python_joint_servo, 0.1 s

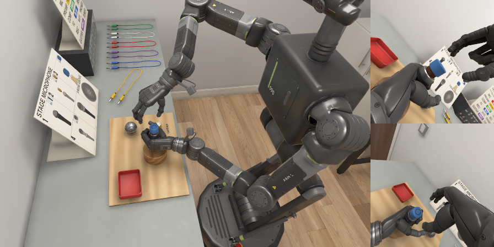R joints 101 42 -110 117 -135 53 -108, 494 -96 227, 18 4 -98, 91 37 18, 64, tips 15 7 124, 24 86 126, 6 86 125, -10 40 66, -21 39 60. L joints 21 3 -56 78 99 30 12, 515 -131 130, 50 -86 7, -86 -50 0, 8, tips 15 -16 124, 17 -40 87, 5 -38 71, -10 -34 65, -20 -32 64. Torso joints 373. Base. Camera 525 587 951, -16 -65 -74, -98 18 5
right.servo_j([1.766, 0.735, -1.915, 2.034, -2.361, 0.922, -1.884])
right.gripper.move(0.064)
right.move_thumb(0.015, 0.007, 0.124)
right.move_index(0.024, 0.086, 0.126)
right.move_middle(0.006, 0.086, 0.125)
right.move_ring(-0.010, 0.040, 0.066)
right.move_little(-0.021, 0.039, 0.060)
left.servo_j([0.371, 0.045, -0.971, 1.354, 1.728, 0.531, 0.203])
left.gripper.move(0.008)
left.move_thumb(0.015, -0.016, 0.124)
left.move_index(0.017, -0.040, 0.087)
left.move_middle(0.005, -0.038, 0.071)
left.move_ring(-0.010, -0.034, 0.065)
left.move_little(-0.020, -0.032, 0.064)
torso.move(0.373)
base.move(0.000, 0.000, 0.000)

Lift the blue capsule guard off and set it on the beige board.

right.servo_j([1.778, 0.640, -1.938, 1.949, -2.148, 0.932, -1.959])
right.move_index(0.024, 0.087, 0.126)
left.servo_j([0.370, 0.043, -0.967, 1.363, 1.750, 0.528, 0.173])
left.gripper.move(0.010)
left.move_middle(0.005, -0.041, 0.064)
left.move_ring(-0.010, -0.038, 0.059)
left.move_little(-0.018, -0.032, 0.064)
torso.move(0.371)
